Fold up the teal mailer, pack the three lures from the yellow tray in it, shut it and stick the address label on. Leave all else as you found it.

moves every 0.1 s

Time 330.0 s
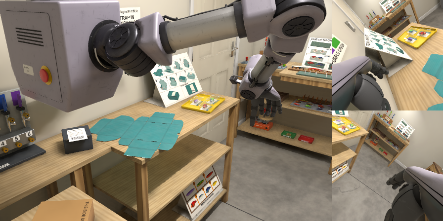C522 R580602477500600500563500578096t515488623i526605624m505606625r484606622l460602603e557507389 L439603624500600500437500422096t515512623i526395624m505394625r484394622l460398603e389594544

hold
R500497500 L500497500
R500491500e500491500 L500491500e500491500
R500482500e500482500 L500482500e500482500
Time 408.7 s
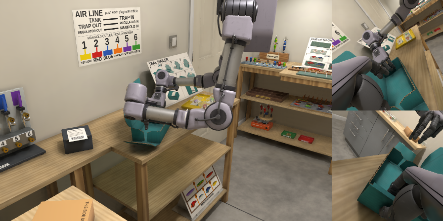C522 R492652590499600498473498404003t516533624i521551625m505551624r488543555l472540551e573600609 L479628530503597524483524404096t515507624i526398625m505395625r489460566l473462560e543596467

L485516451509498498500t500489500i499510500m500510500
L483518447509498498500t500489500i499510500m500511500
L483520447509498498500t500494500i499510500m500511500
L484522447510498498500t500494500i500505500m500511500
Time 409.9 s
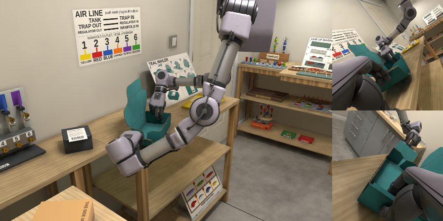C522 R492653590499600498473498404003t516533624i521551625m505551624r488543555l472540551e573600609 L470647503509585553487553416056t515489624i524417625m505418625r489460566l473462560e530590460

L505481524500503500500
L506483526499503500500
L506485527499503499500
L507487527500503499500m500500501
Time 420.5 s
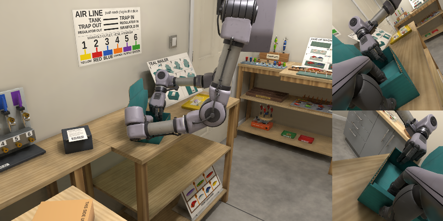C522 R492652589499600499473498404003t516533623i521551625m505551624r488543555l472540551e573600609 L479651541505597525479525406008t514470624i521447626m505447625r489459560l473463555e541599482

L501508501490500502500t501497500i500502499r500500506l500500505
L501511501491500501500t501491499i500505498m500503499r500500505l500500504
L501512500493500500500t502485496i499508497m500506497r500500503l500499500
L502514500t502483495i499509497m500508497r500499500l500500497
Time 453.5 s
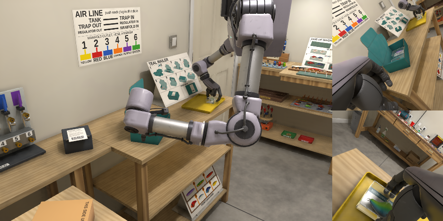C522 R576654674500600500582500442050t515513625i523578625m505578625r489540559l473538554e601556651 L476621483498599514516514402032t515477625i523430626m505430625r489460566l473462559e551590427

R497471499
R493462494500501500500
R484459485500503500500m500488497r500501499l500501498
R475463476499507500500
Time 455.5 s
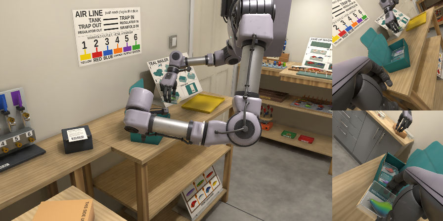C522 R504631606500600501452501412050t515513625i523578625m505578625r488542556l472540551e591577637 L476621484498599514516514402032t515477625i523430626m505430625r489460566l473462559e551590427

R465500459499515500500
R468501456500506500500
R471503453500496501500
R475505451500489501500
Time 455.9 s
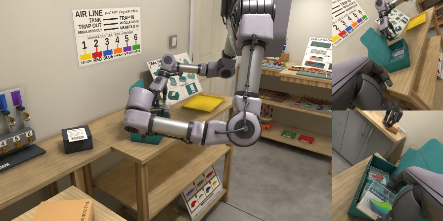C522 R490632587500600500448500414050t515513625i523578625m505578625r488542556l472540551e580591618 L476621484498599514516514402032t515477625i523430626m505430625r489460566l473462559e551590427

R476506450500485500500
R477505452500485500500
R481504460500488500500
R486504470500491500500
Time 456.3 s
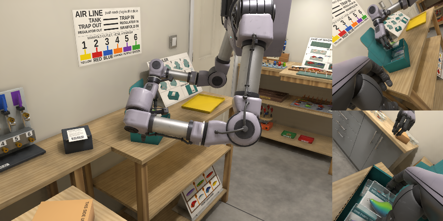C522 R481634568500600500466500406050t515513625i523578625m505578625r488542556l472540551e565598597 L476621483498599514516514402032t515477625i523430626m505430625r489460566l473462559e551590427

R492502484
R497500495
R501500501500500500500
R501500500
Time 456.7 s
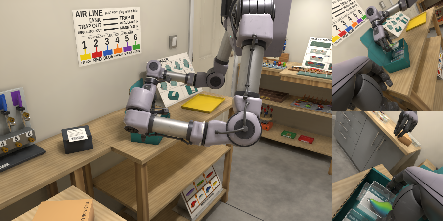C522 R480634566500600500468500405050t515513625i523578625m505578625r488542556l472540551e562598593 L476621484498599514516514402032t515477625i523430626m505430625r489460566l473462559e551590427

R500502499
R500509497
R499518495500499500500
R500524496
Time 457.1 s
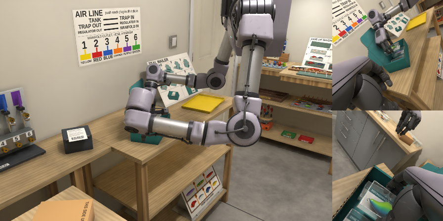C522 R480639564500600500469500405050t515513625i523578625m505578625r488542556l472540551e562598591 L476621484498599514516514402032t515477625i523430626m505430625r489460566l473462559e551590427

R499527498
R500524500
R500517500
R500512500
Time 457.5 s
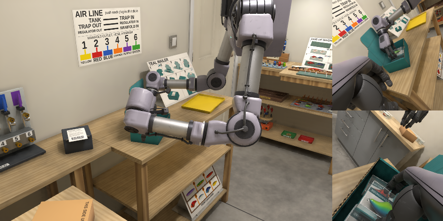C522 R480649564500600500469500405050t515513625i523578625m505578625r488542556l472540551e562599590 L476621484498599514516514402032t515477625i523430626m505430625r489460566l473462559e551589427

R500508500
R500504500
hold
hold
R500500500
hold
hold
hold
R500500500
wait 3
Rt502518498i499491499m500492498r500501499
Rt501505500i500497500m500497500r500501500
Rt500499500i500501500m500501500r500499500
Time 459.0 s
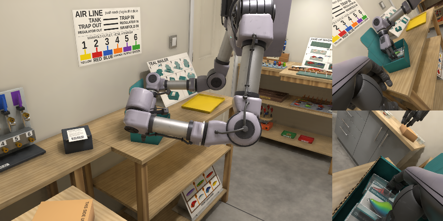C522 R480650564500600500469500405053t515511625i523579626m505579626r488543556l472540551e562599590 L476621484498599514516514402032t515477625i523430626m505430625r489460566l473462559e551589427

Rr500499501
Ri500501500m500501500
Rt500499500i500501500m500501500
Rt500497500i500503500m500503500
Rt500494500i501507500m500507500r500499503l500499503
Rt500496500r500499505l500499504
Rt500499500r500499505l500499505
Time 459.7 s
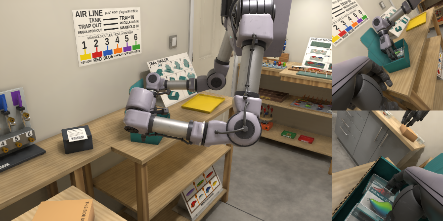C522 R480650564500600500469500405065t515506625i524586626m505586626r488541559l473539553e562599590 L476621484498599514516514402032t515477625i523430626m505430625r489460566l473462559e551589427

R500499500i500501500r500499505l500499505
R500494500r500499504l500499504
R500486501
R500472501r500500502
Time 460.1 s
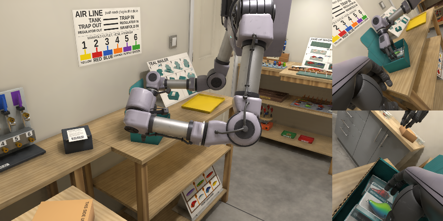C522 R480647564500600500469500405065t515506625i524587626m505587625r489540565l473538559e562599590 L476621484498599514516514402032t515477625i523430626m505430625r489460566l473462559e551589427

R502464506500502500500l500500501
R510468522500506500500
R518479538500511499500
R523487548499513499500
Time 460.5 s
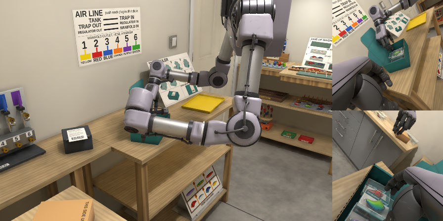C522 R484634572500600501461501408065t515506625i524587626m505587625r489540566l473538560e567598599 L476621484498599514516514402032t515477625i523430626m505430625r489460566l473462559e551589427

R523491551499514500500
R523493552499514500500
R522491552499512501500
R519485552496508503500
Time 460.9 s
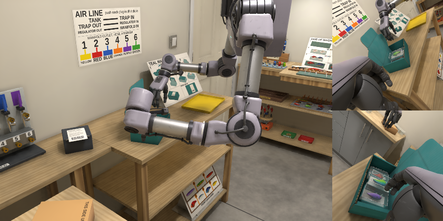C522 R493630594499600499444499417065t515506625i524587626m505587625r489540566l473538560e583588623 L476621483498599514516514402032t515477625i523430626m505430625r489460566l473462559e551589427

R516480549493503504500
R510480542493499505500
R505484529494498504500
R502491516496498503500
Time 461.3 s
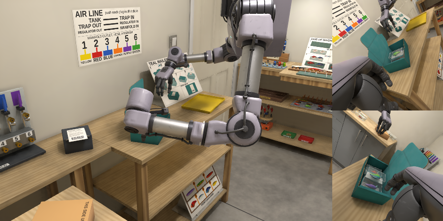C522 R498622610493599490444488418065t515506625i524587626m505587625r489540566l473538560e591573641 L476621484498599514516514402032t515477625i523430626m505430625r489460566l473462559e551589427

hold
R500501500500500500500
hold
hold
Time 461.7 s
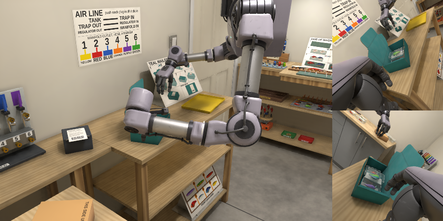C522 R499621612492599488445486418065t515506625i524587626m505587625r489540566l473538560e591572642 L476621484498599514516514402032t515477625i523430626m505430625r489460566l473462559e551589427

B500499498
B499492487
B496482470
B494473456
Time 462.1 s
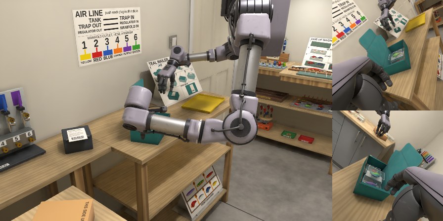C522 R503621617492599489442486420065t515507625i524587626m505587625r489540566l473538560e597572645 L476621490498599514512514402032t515477625i523430626m505430625r489460566l473462559e548589431

B494470452
B496477463
B498488481
hold
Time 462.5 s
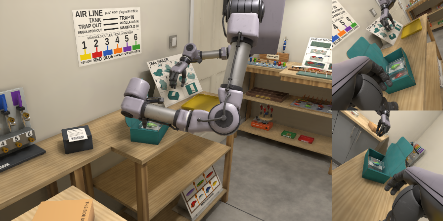C522 R517621636491599490433486427065t515506625i524587626m505587625r489540566l473538560e613572652 L477621512500599514501514401032t515477625i523430626m505430625r489460566l473462559e542590445

hold
hold
hold
hold
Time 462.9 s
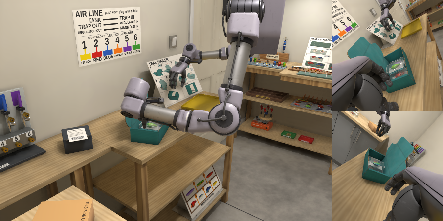C522 R517621634491599490434486427065t515506625i524587626m505587625r489540566l473538560e613572651 L477621511500599514502514401032t515477625i523430626m505430625r489460566l473462559e542589444

R497497497502495504500 L499497501501505504500i500499500m500499500
R494493493504488509500 L498493503502511509500t500504500i500496500m500496500
R491490489506482514500 L496490504503517515500t500507500i501492500m500492500
R490488488508478517500 L496488504503521518500t500510500i501490500m500490500
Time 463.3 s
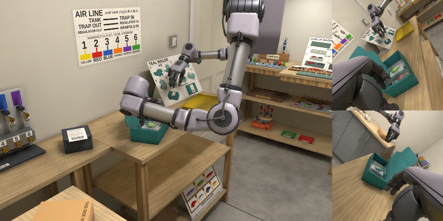C522 R514618631478597494452483414065t515506625i524587626m505587625r489540566l473538560e611573650 L475618512487597519481516403042t515481625i523425626m505424625r489460566l473462559e541590444

R489487487508476518500 L496487504504523519500t500511500i501489500m500489500
R488487486508475518500 L495487505504523520500t500510500i501491500m500491500
R488488487508476518500 L495487504504523520500m500494500
R488488487508476519500 L495487504504523519500
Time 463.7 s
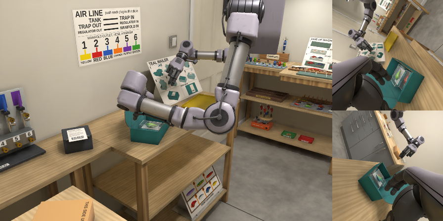C522 R508612626454589493490487401065t515506625i524587626m505587625r489540566l473538560e607578647 L473612515468589532446511417063t515492625i524414626m505414625r489460566l473462559e539589445

R488487488508476519500 L495488504503523519500
R488487488509476518500 L494488504503522519500
R488488488509476518500 L494488504504522519500
R487488488508476518500 L494488504504523519500
